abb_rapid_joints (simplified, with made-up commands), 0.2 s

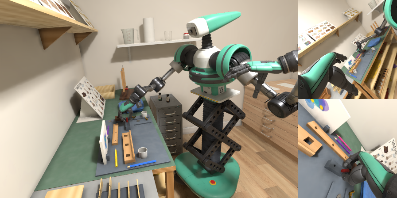R joints 54 17 -52 85 5 -99 53, 588 -133 825, -10 -27 -96, 94 -33 0, 22, tips 15 28 125, 24 66 126, 7 66 125, -10 40 66, -22 39 60. L joints -4 49 69 109 122 -107 -40, 290 432 1110, 28 -40 -87, -49 72 -49, 96, tips 15 12 123, 21 -106 124, 4 -106 125, -13 -107 122, -28 -104 102. Torso joints 230. Base. Camera 865 849 1315, -39 -86 -34, -90 44 -8
T_ROB_R: MoveAbsJ [54.4,17.0,-51.6,84.5,4.8,-98.7,53.5], v10, fine, tool0;
T_ROB_R: g_MoveTo 22.4;
T_ROB_R: Set_thumb [14.6,28.1,124.7];
T_ROB_R: Set_index [24.0,65.5,125.8];
T_ROB_R: Set_middle [6.6,65.5,125.2];
T_ROB_R: Set_ring [-9.9,40.3,66.2];
T_ROB_R: Set_little [-21.7,39.2,59.6];
T_ROB_L: MoveAbsJ [-3.9,49.4,68.9,109.2,122.5,-106.8,-39.7], v10, fine, tool0;
T_ROB_L: g_MoveTo 96.0;
T_ROB_L: Set_thumb [15.1,12.0,123.1];
T_ROB_L: Set_index [21.1,-105.7,124.2];
T_ROB_L: Set_middle [4.0,-106.3,125.3];
T_ROB_L: Set_ring [-12.5,-106.9,121.6];
T_ROB_L: Set_little [-28.1,-104.4,102.2];
Set_torso [229.9];
Set_base [0.0,0.0,0.0];

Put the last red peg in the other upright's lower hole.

T_ROB_R: g_MoveTo 11.4;
T_ROB_R: Set_thumb [14.6,34.1,124.7];
T_ROB_R: Set_index [24.0,58.6,125.8];
T_ROB_R: Set_middle [6.6,60.5,125.2];
T_ROB_R: Set_ring [-10.0,40.2,65.8];
T_ROB_R: Set_little [-21.3,38.9,59.3];
